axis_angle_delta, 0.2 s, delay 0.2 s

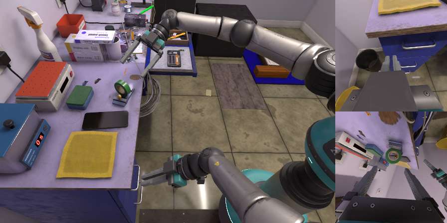R 533 -439 247, 68 56 -46, -71 65 -26, 80. L 536 -89 73, 78 -12 -61, -16 -99 -2, 9. Camera 530 126 663, -15 -63 -77, -98 18 4

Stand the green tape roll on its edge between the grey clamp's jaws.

done
